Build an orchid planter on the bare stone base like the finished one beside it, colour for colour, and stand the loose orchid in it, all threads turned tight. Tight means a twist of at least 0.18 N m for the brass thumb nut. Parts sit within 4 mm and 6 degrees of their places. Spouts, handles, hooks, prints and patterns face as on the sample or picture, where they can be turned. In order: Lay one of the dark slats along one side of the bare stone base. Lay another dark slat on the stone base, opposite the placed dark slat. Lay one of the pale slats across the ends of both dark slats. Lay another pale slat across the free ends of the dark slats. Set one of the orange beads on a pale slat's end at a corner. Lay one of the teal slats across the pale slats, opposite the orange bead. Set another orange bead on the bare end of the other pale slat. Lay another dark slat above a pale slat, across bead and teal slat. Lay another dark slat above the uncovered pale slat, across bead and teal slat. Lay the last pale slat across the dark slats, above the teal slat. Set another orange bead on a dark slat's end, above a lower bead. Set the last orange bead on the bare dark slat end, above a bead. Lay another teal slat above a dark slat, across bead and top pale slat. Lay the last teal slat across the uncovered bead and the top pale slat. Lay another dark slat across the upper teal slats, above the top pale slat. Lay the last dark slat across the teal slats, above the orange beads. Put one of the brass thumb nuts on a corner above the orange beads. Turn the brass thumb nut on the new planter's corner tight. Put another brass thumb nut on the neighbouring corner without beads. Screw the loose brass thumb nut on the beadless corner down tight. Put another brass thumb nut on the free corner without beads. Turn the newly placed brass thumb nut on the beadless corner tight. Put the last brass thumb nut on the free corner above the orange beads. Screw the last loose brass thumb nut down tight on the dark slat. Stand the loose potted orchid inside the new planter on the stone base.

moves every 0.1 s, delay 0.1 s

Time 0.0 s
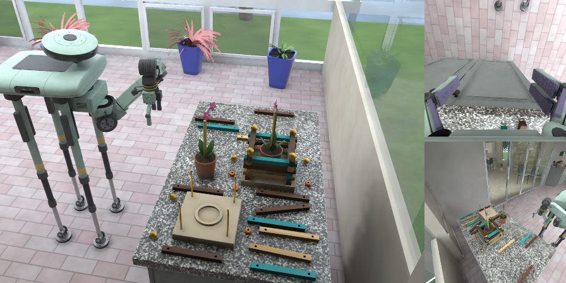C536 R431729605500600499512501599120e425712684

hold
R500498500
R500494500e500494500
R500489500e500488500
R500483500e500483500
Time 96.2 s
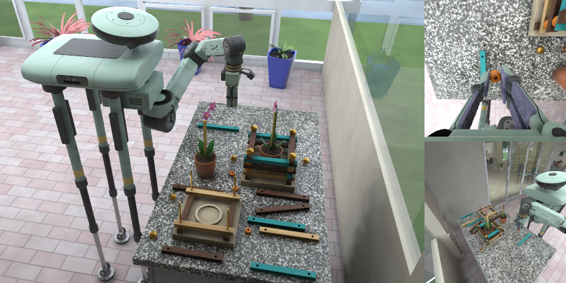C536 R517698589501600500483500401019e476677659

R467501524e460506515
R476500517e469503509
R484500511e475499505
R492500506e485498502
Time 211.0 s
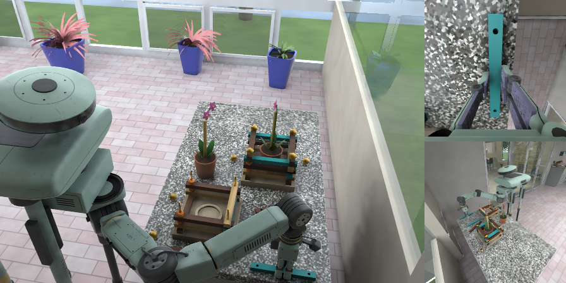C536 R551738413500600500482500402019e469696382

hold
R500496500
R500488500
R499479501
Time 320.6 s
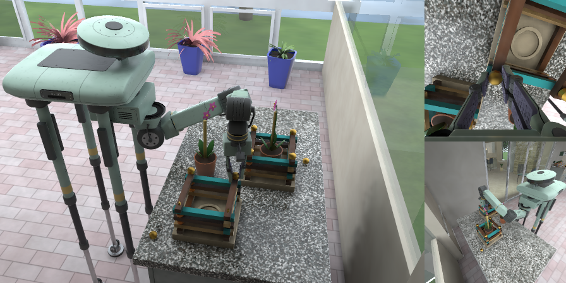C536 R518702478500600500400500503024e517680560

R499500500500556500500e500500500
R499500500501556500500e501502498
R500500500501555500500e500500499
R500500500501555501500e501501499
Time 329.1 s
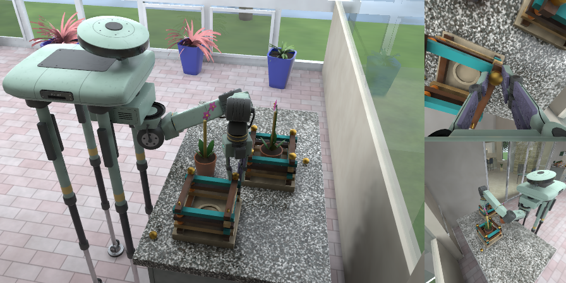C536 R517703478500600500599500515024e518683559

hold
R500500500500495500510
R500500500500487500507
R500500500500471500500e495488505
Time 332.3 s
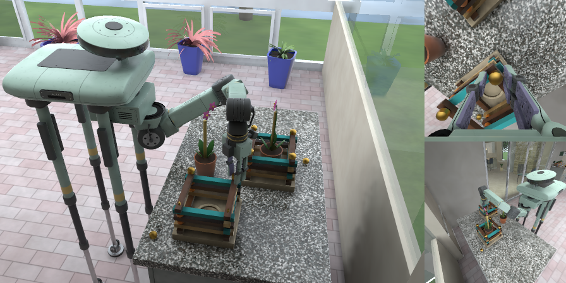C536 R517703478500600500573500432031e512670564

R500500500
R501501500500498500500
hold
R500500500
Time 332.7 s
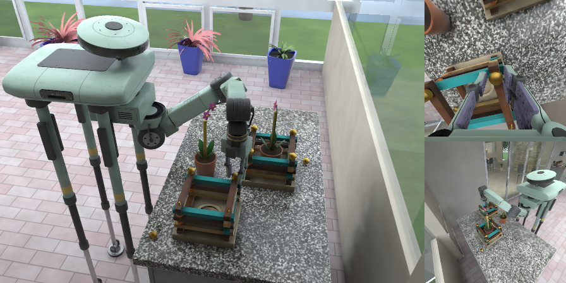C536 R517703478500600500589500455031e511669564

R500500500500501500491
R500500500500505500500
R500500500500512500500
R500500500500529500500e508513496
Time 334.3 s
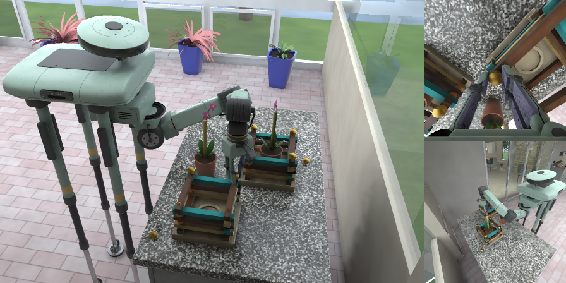C536 R518703478500600500411500455024e517681560

R499500500500555500500e500499500
R499500500500554500500e501500499
R499500500500554500500e500499499
R499500500500553500500e500501499
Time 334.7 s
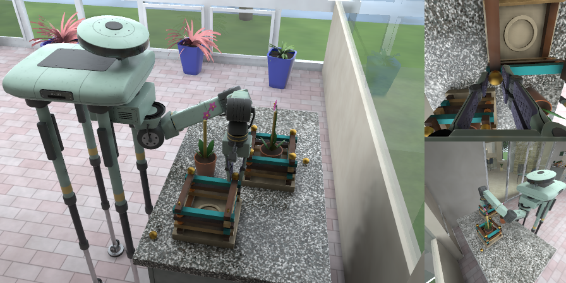C536 R518703478500600500406500534024e517681560

R499500500501554500500e499499499
R499500500501554500500e500500499
R499500500500555500500e500499500
R499500500500555501500e500500499
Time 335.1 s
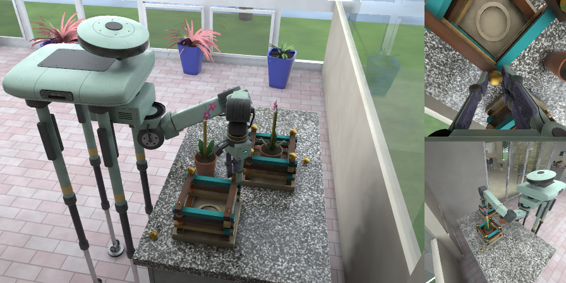C536 R518703478500600500458500591024e517681560

R499500500501555501500e499499499
R499500500501553500500e500500498
R499500500500553500500e500499500
R499500500500554500500e500500499
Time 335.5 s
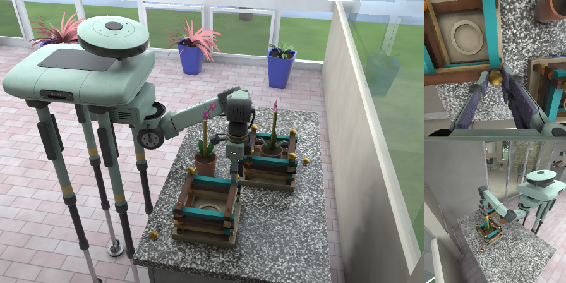C536 R518703478500600500537500593024e517681560

R499500500500555500500
R499500500500554500500e504508495
R499500500500551500500e502503498
R499500500500532500500
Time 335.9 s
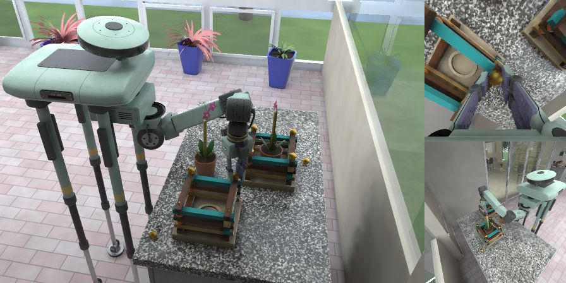C536 R517703478500600500592500538024e518683559

R500500500500512500500
hold
hold
R499499500500495500510
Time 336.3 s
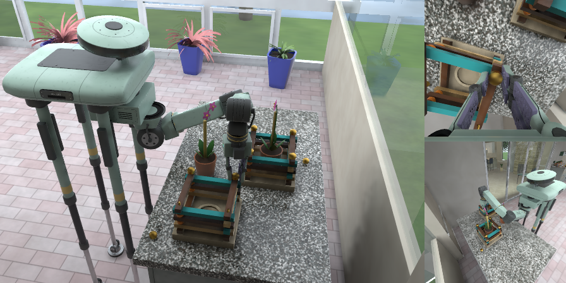C536 R517703478500600500599500510024e519683559

R499500500500487500507
R500500500500471500500
R500500500500455500500
R500499500500448500500
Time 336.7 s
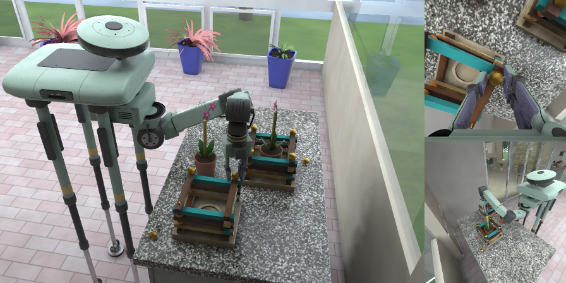C536 R517703478500600500597500524030e518681559

R500499500500448500500e489480507
R501500500500447500500
R501500500500447500500
R500500500500446500500e496493502
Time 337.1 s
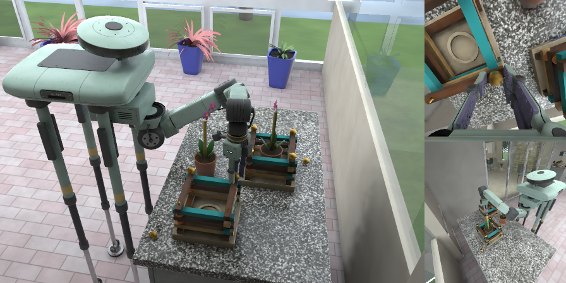C536 R517703478500600500546500589031e514674563

R500500500500446500500e501502500
R500500500500448500500e501502500
R501500500500448500500e502503500
R500500500500447500500e499498502
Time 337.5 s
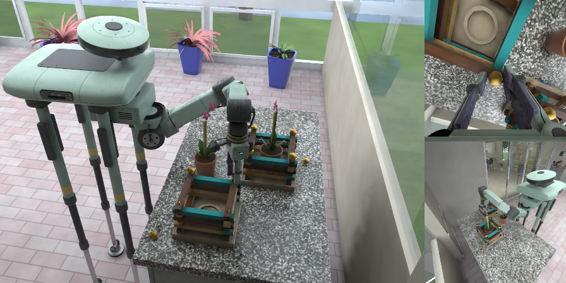C536 R517703478500600500478500598031e513672563

R500500500500446500500e500500501
R500500501500447500500e500500501
R500500500500447500500e501502500
R500500500500446499500e501502500
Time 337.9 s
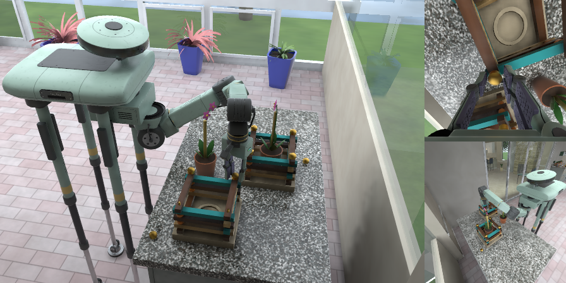C536 R517703478499600500411500545031e513672563

R500500500500447499500e499499501
R500500500500447500500e499499501
R500500500500447500500e499498501
R500500500500447500500e501501500
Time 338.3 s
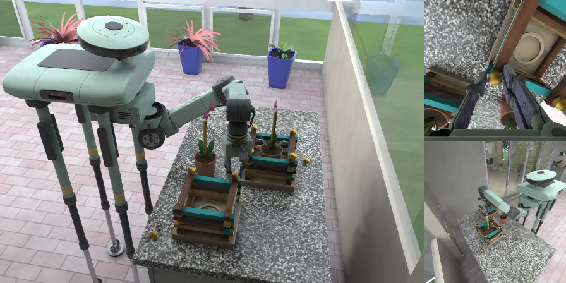C536 R518703478500600500405500468031e513672564

R500500500500446500500e500501500
R499500500500446500500e501502500
R499500500500447500500e501502500
R500500500500448500500e500499500
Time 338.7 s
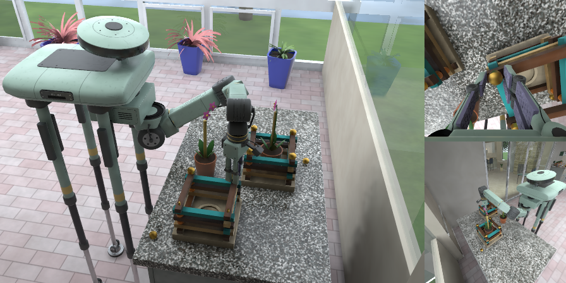C536 R517703479500600500457500410031e513672563

R500500500500447500500e499499500
R500500500500446500500e499498501
R500500500500448500500e501502499
R500500500500446500500e498497500
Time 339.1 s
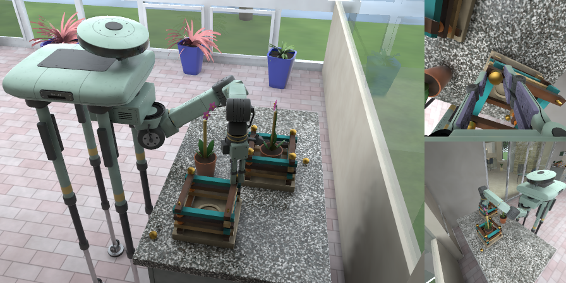C536 R517703478500600500532500405031e513672564

R500500500500450500500
R500499500500469500500
R500500500500489500500
hold
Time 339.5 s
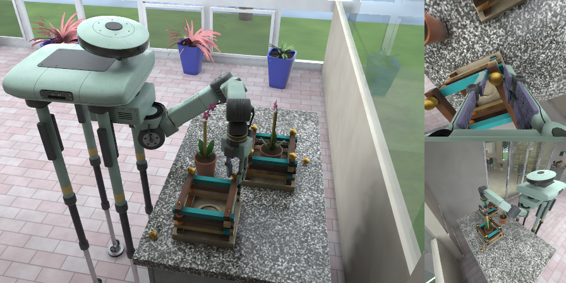C536 R517703479500600500583500444031e511669564

R500500500
hold
hold
hold
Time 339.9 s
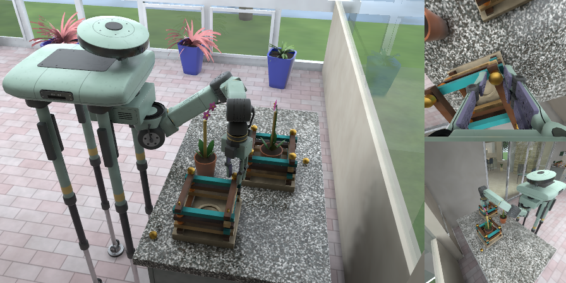C536 R517703478500600500585500447031e510669564

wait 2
R499500500500505500489
R500500500500512500500
R500500500500528500500
R500500500500543500500e511517495
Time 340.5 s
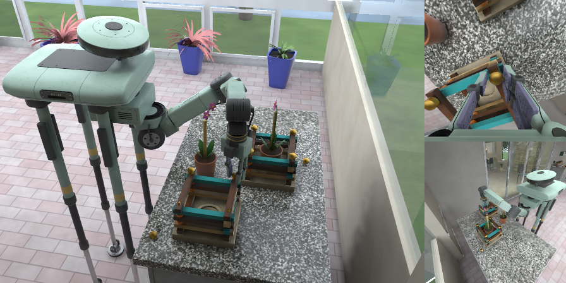C536 R517703478500600500580500440026e511670564

R499500500500550500500
R499500500500551500500
R499500500500552500494
R499500500500551500500
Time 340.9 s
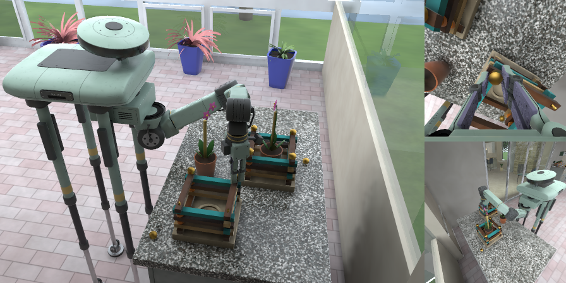C536 R517703478500600500523500403024e515677562

R499500500500551500500e504507498
R499500500500552501500
R499500500500551501500e500500500
R499500500500551501500
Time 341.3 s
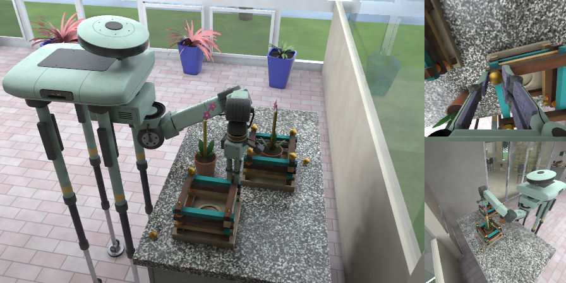C536 R518703479501600500451500413023e518681560

R499500500500551500500e499498501
R499500500500552500500e500500500
R499500500500551501500e498497501
R499500500500552501500
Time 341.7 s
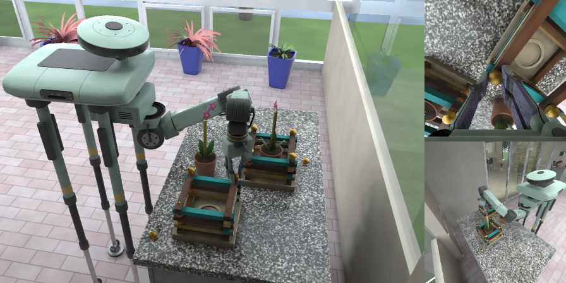C536 R518703479500600500408500462023e517681560

R499500500500551501500e501501499
R499500500500552501500e501500499
R499500500500552500500e499498500
R499500500500552500500e500500499
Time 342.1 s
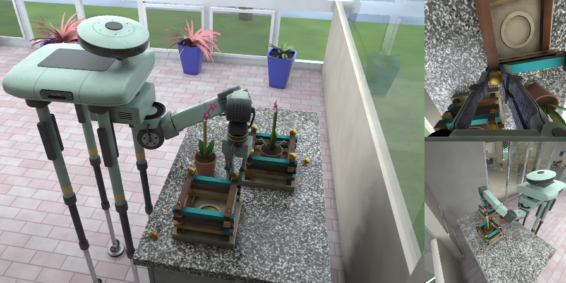C536 R518703478500600500410500545023e517680560

R499500500501552501500e499498499
R499500500501552501500e500500498
R499500500500552500500e500499499
R499500500500550500500e500500500
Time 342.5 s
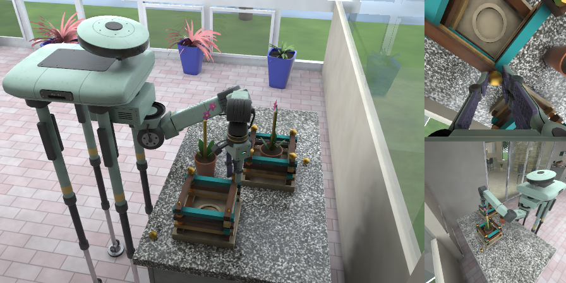C536 R517703478500600500465500594024e517680560

R499499500500532500500
hold
R500499500501503500500
hold
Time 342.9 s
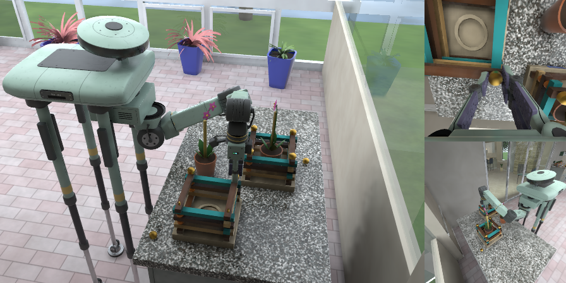C536 R517703478500600500511500599024e517680560

hold
R500499500500523500500e501502498
R500499500500546500500e500500499
R499499500500555500500e498495500
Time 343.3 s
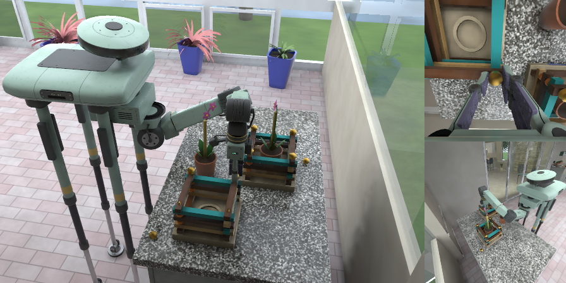C536 R517703478500600500524500597024e517681560

R499500499500556500500e499498500
R499500500500556500500
R499500500501553500500e505510494
R499500500501534500500
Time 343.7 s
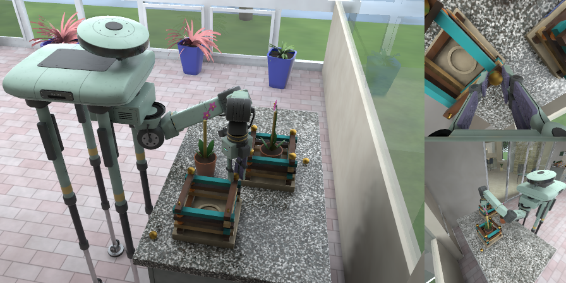C536 R517703478500600499581500558024e518682560

hold
R499500499499504500500
hold
hold
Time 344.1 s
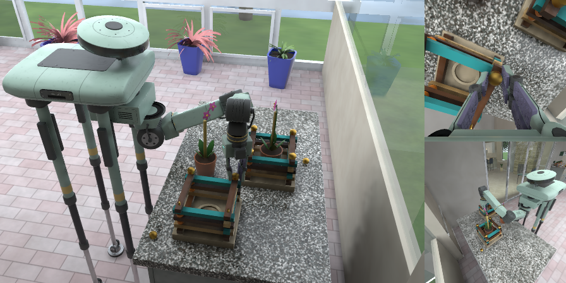C536 R517703479500600501598500522024e518683558

R499499499500499500517
hold
hold
hold
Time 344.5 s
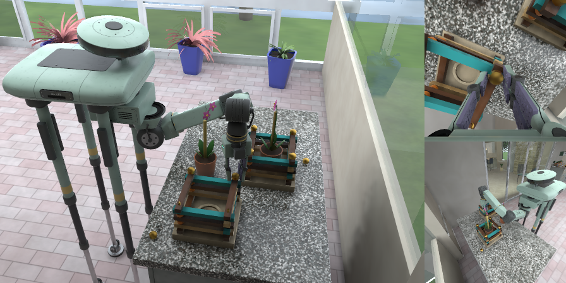C536 R517703478501600501598499521032e518683558

hold
hold
R500499500
R500493500e496492501
R500484501e492484502
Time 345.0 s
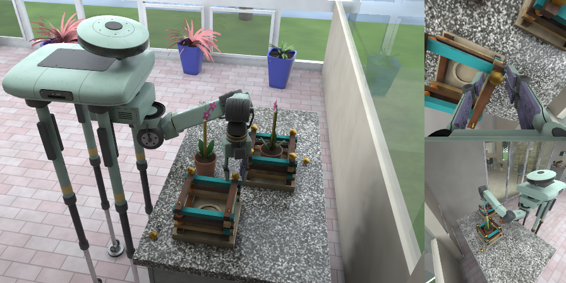C536 R517703478500600500598499521041e518683558

R501478506500499500500e490480505
R502476513500496500500e488478511
R504480524500492500500e489481522
R506485534500488500500e489486533
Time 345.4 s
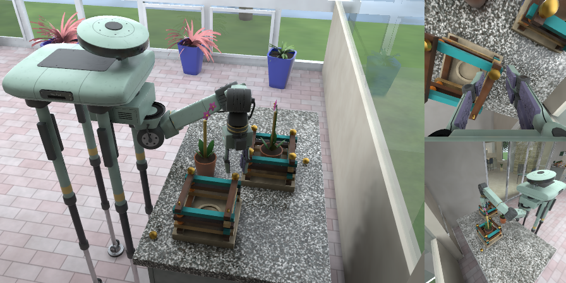C536 R518694481500600500597500524041e514675561

R508490544500485500500e490491540
R509493551500482501500e488496546
R508496554500481501500e486497548
R506497553501480500500e483498546
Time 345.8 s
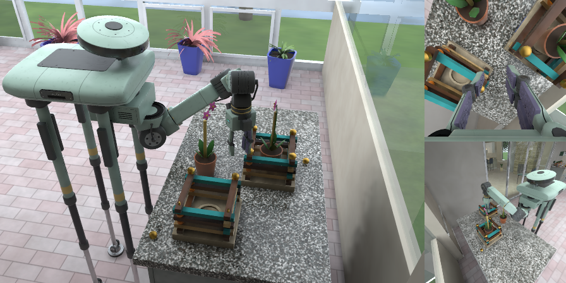C536 R521689499500600500589500545041e510671578

R505498555501477500500e479498547
R503498554500476500500e476499544
R504499553500474500500e474499541
R507499552501473501500e473499537
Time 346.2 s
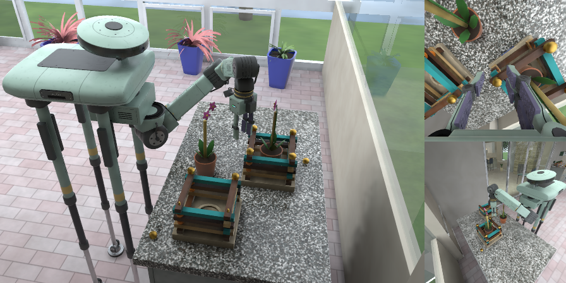C536 R524689519500600500574500568041e502670598

R514501545501474501500e478499527
R522504539501474500500e484501520
R532508534501474500500e491502512
R540511531500473500500e496502506
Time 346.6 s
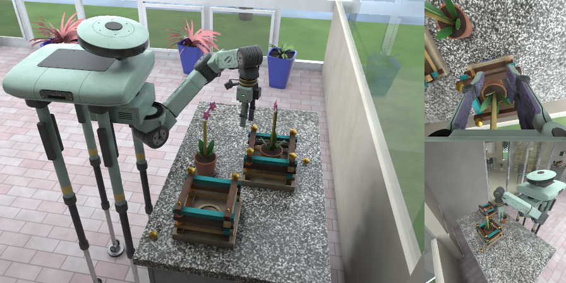C536 R529689540500600500542500591041e493670612

R545514527500473500500e502502500
R546514523501475500500e507502495
R548515521501475499500e510503491
R548516519500475499500e513504489
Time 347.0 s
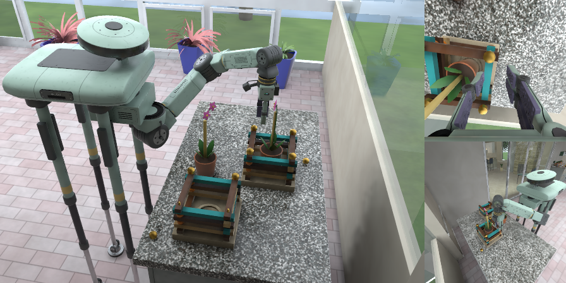C536 R549694553499600500499500600041e494671612

R549518517500475499500
R549520513501475499500
R549525505501475499500
R546528496501476499500
